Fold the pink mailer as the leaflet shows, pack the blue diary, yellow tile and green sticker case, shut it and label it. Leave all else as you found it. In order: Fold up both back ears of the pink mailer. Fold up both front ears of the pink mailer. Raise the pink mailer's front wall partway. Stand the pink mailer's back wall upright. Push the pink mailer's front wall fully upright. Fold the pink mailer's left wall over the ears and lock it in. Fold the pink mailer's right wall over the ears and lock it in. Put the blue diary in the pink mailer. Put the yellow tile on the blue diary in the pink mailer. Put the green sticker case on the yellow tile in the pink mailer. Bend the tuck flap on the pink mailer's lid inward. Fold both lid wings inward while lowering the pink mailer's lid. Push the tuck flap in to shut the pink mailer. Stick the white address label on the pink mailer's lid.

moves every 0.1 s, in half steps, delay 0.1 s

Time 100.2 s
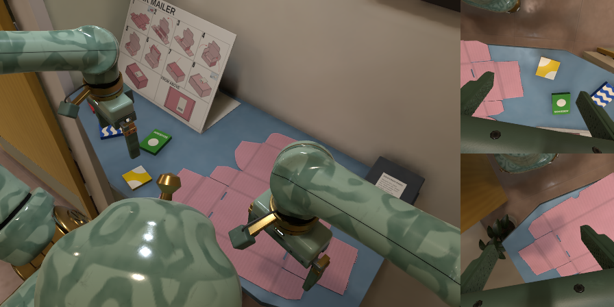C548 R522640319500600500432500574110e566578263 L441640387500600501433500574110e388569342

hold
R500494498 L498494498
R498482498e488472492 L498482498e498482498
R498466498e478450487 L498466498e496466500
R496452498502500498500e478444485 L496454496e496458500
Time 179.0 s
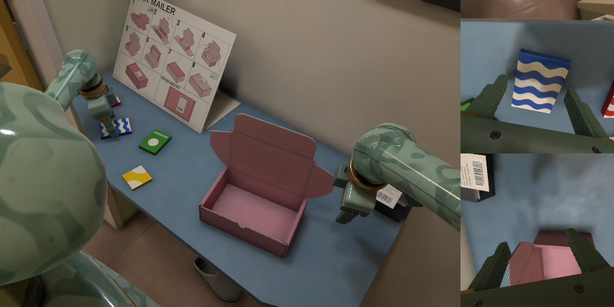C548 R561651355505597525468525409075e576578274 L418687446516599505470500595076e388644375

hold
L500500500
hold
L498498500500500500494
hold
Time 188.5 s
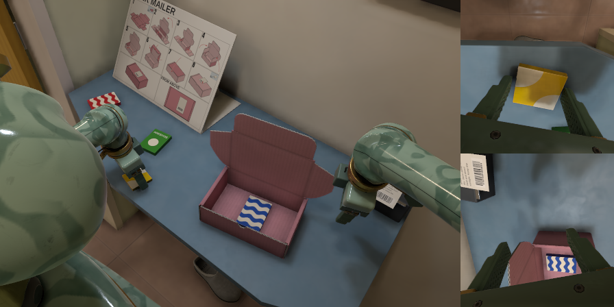C548 R561651355505597525468525409075e576578274 L442689400514598511439500579059e374655358

L500500500500500500494
hold
hold
hold
L496454496500500500494
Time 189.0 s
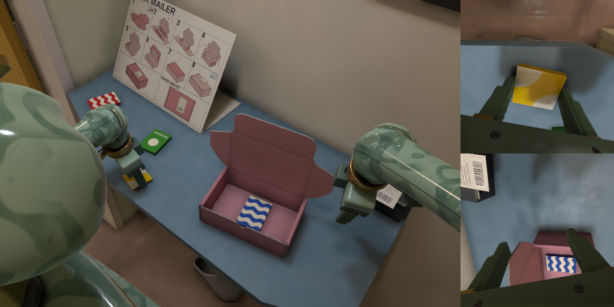C548 R561651355505597525468525409075e576578274 L442689400514598511439500579057e374655358

L494408492
L506398488500492500500e492438554
L525408481498484498500e510442554
L557436472500480498500e540458553
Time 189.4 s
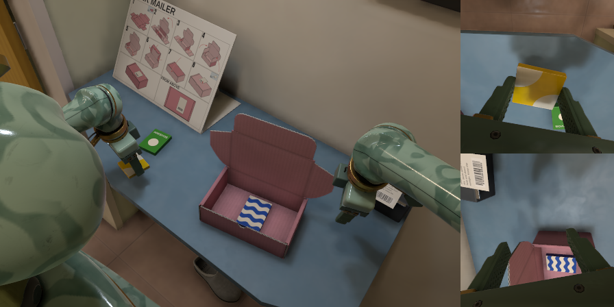C548 R561651355505597525468525409075e576578274 L443671398513598512435499576057e372646366

L583468465500476500500e571478546
L597484461500472498500e589488537
L599492461502472498500e593492529
L597496459502474498500e597492521
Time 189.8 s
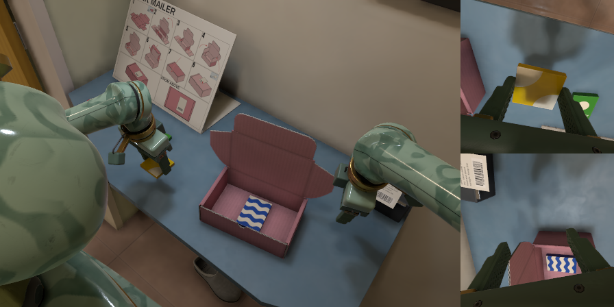C548 R561651355505597525468525409075e576578274 L461665391511598515422499562057e386640377

L599496459500474498500e602492515
L599496461500478496500e600490507
L599498461500484498500e598480503
L599496459500492498500e596476497
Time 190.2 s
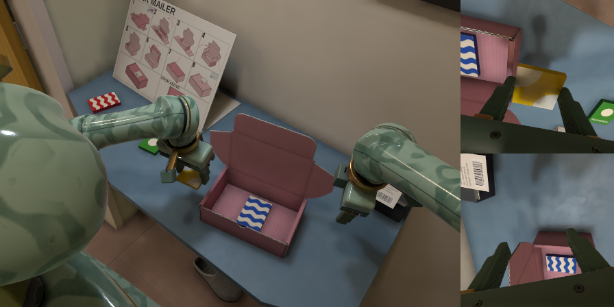C548 R561651355505597525468525409075e576578274 L486664382508598518411499546057e414635381

L599496459e595486485
L599498461e595494471
L597502463500500498500e593500461
L583520473
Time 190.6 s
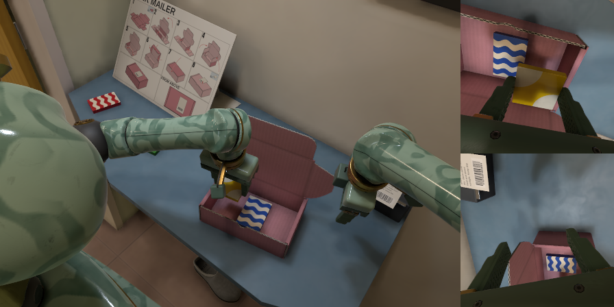C548 R561651355505597525468525409075e576578274 L508664374508598519411499545057e435633375

L565538484
L534528493
L510510498
hold
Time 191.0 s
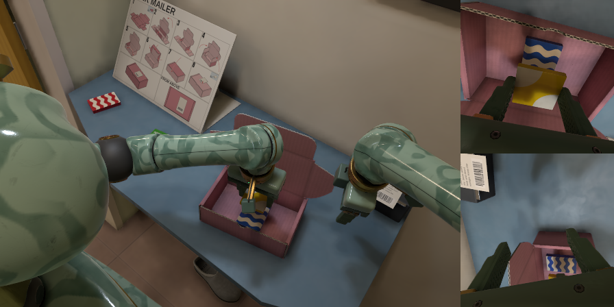C548 R561651355505597525468525409075e576578274 L517670372509598519411499545057e443636370

hold
L502530504
L504560508
L502566504
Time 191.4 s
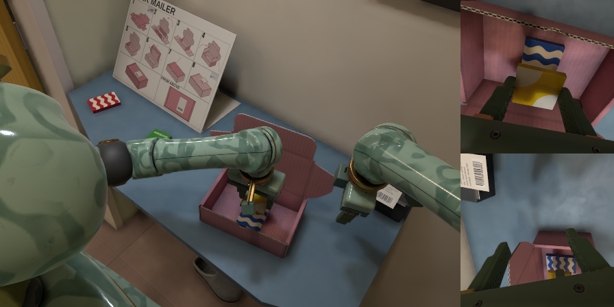C548 R561651355505597525468525409075e576578274 L518675373509598519411499545057e443637369

L498556500
L498536498
L500514500500500498517
L500506500
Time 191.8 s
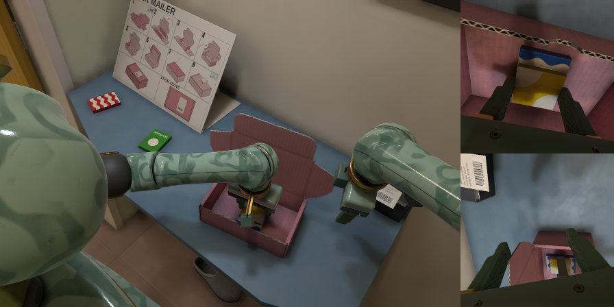C548 R561651355505597525468525409075e576578274 L518685373509598519411500545057e441643365

hold
hold
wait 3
L496452494
L490408490
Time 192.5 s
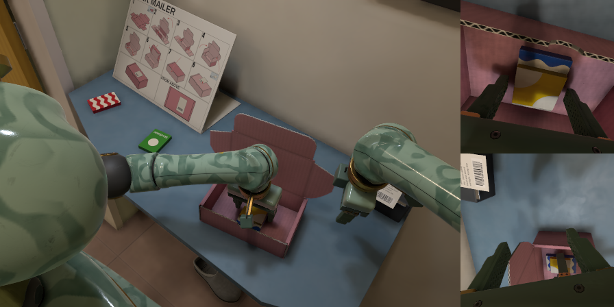C548 R561651355505597525468525409075e576578274 L518685373510598519411500545074e441644365

L472404495
L450420506500500502500
L425448524e442474546
L409480537e419494541
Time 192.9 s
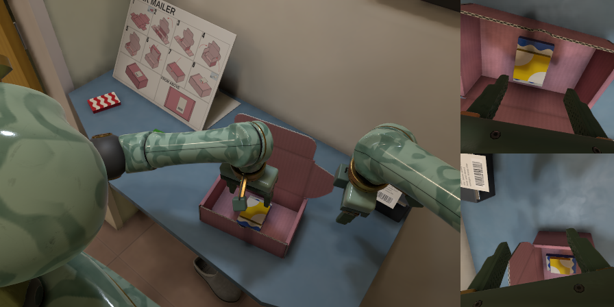C548 R561651355505597525468525409075e576578274 L512666373510598519411500545074e438635373

L401496539e407502535
L399498541e401502527
L401498541498502502500e401502519
L402500545498504502503e404502511
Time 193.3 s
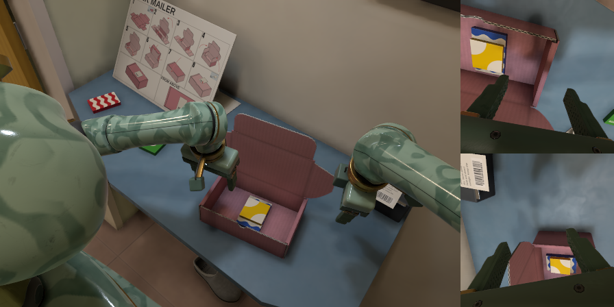C548 R561651355505597525468525409075e576578274 L491664381510598519411500545074e418635380

L410502555498504502500e410504503
L420502567498502502500e422504495
L431502582498502502500e440504492
L443502590498504502504e460504493
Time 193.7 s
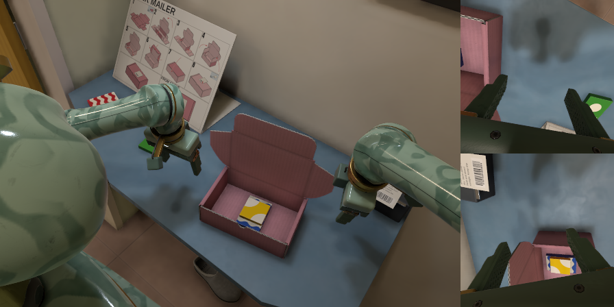C548 R561651355505597525468525409075e576578274 L469664395510598517412501548077e395636380

L449502592e474504495
L451502594500502502500e484502495
L451502594e492500498
L453506591502502502503e498502500
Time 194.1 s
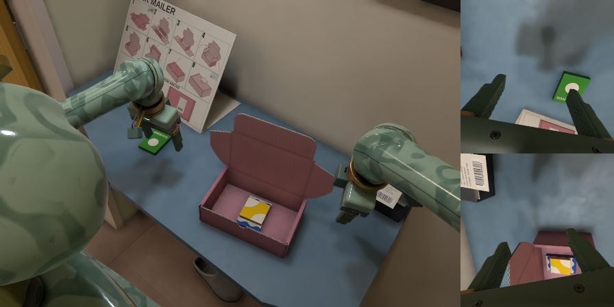C548 R561651355505597525468525409075e576578274 L459664413509598515413501550081e391637380

L460526575e502512494
L468542555502500500500
L483532527
L496512508
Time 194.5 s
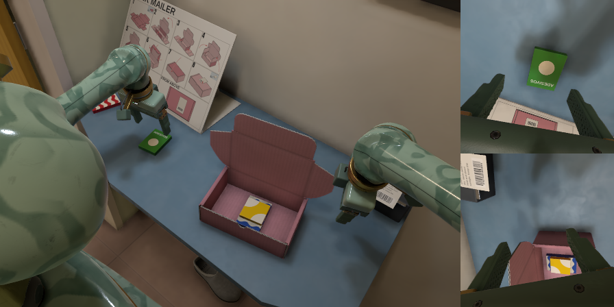C548 R561651355505597525468525409075e576578274 L450670430509599514414500551084e391639378

hold
hold
hold
L498526504500500500497
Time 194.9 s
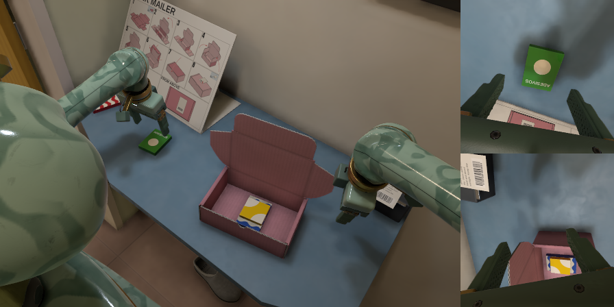C548 R561651355505597525468525409075e576578274 L450671431509598515414500551084e392640378

L498554508500500500494
L500562510
L502560510500500500496
L502548506
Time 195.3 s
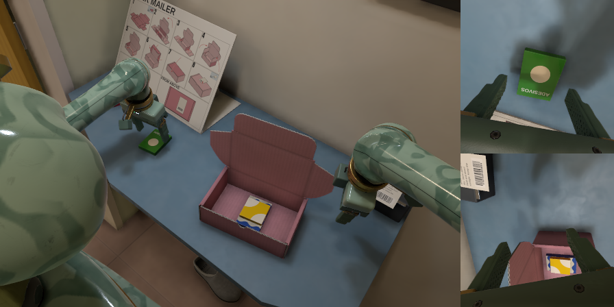C548 R561651355505597525468525409075e576578274 L449681433509599514414500551078e393643376

L502534502
L502516502
hold
hold
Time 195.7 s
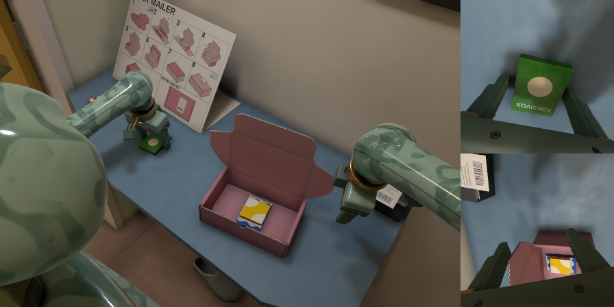C548 R561651355505597525468525409075e576578274 L450689434509599514414500551074e395646374

L500498498502500500494
hold
hold
L498500500500500500494
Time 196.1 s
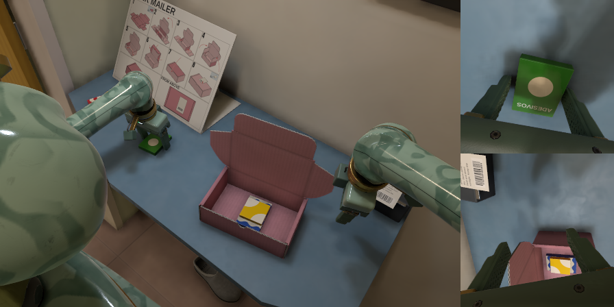C548 R561651355505597525468525409075e576578274 L450689434509598515414500551068e394646374

hold
L500498500500498500494
hold
L500498500500500500494
